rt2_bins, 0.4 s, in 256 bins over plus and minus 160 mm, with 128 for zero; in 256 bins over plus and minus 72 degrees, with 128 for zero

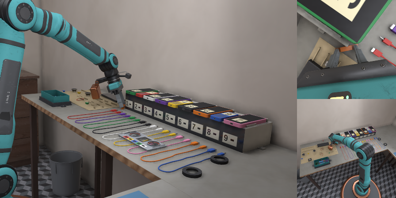R 611 394 17, 34 -9 -94, -37 -93 -4, 46. Camera 289 -1100 360, 29 94 -20, 96 -29 5

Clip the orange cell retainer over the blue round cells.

0 128 128 127 128 128 128 203
